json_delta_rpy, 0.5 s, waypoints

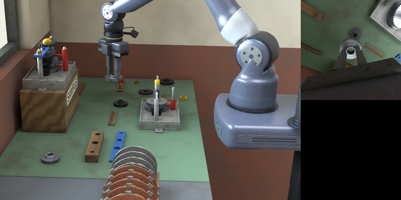R 522 -239 125, 1 0 -100, -75 66 -1, 27. Camera 368 1437 669, 1 -93 -36, -100 -2 2

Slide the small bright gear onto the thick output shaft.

{"arm": {"position": {"x": -129.1, "y": 75.6, "z": 48.4}, "rotation": {"roll": 0.1, "pitch": 0.2, "yaw": 32.6}, "grip": 0.16}}
